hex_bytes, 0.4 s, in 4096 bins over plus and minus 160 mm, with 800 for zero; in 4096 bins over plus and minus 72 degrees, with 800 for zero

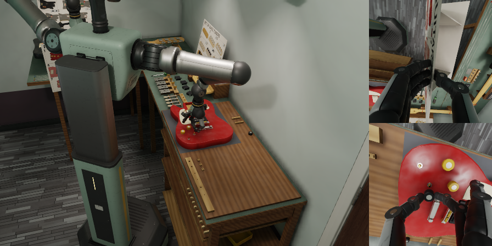R 86 1028 1381, -1 100 2, -58 -2 81, 18, tips 0 -22 144, 23 85 142, 0 14 146, -23 84 143. L -599 721 1793, -3 100 7, -42 -8 91, 0, tips 0 9 144, 23 -6 146, 0 -6 146, -23 -6 146. Base. Camera 1122, 1 59 81, 100 -2 0

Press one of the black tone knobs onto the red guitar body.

80180C7EA80180478FF8F8008008008008008008008008008008008007EE803809800800800FFF800800800800800800800800800800800800800800800
